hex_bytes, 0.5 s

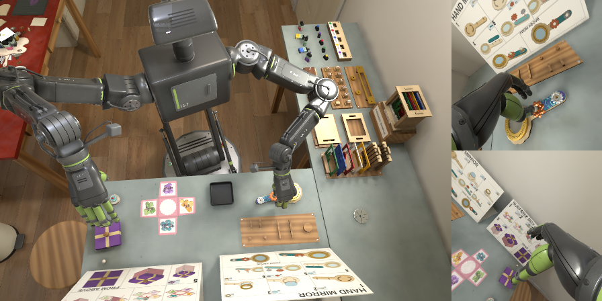R -293 718 205, 0 100 1, 33 1 -94, 96, tips 15 -12 123, 21 106 124, 4 106 125, -13 107 122, -28 104 102. L 215 1095 317, 0 100 0, -27 0 96, 21, tips 14 -29 124, 24 -65 125, 6 -64 125, -10 -40 66, -22 -39 59. Base. Camera 1940, 1 90 43, 100 -1 0

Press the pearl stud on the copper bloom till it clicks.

7FA7EC7FA80080080000080080080080080080080080080080080080080080080080380B834800800800CBF8107FC803800800800800800800800800800800800800800800800
